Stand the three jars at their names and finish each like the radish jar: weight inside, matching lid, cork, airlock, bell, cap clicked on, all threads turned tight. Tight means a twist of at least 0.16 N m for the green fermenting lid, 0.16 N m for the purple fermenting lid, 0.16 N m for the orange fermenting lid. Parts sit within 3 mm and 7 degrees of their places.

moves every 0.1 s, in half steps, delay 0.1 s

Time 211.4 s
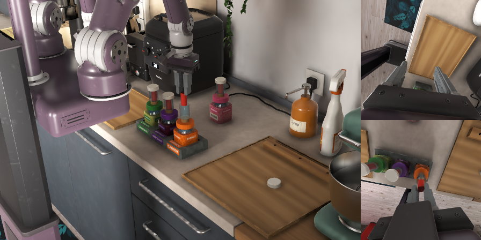C527 R493678640499600503586502450019e477558610 L414686713500600500570500572069e408563691

R499536498
R500530498
R499520496
R499510496
R499504496
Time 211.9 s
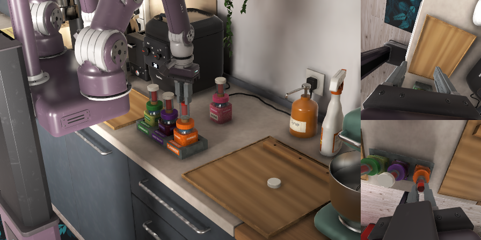C527 R493685640499600503586502450019e479564613 L414686713500600500570500572069e408563691

hold
hold
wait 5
R501498496500500500506
hold
hold
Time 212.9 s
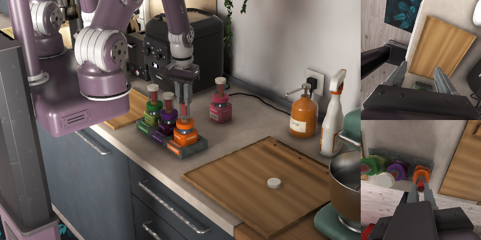C527 R493685640499600503586502450025e479564613 L414686713500600500570500572069e408563691

hold
hold
hold
R499478496
R501458494
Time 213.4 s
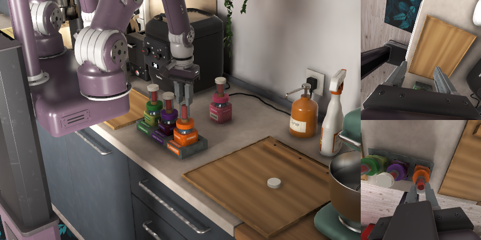C527 R493685639499600502586502450025e479563613 L414686713500600500570500572069e408563691

R517452479500506500500
R538460461500514500531
R558490446500522500500
R570520436498526501500
R573538433498526501500
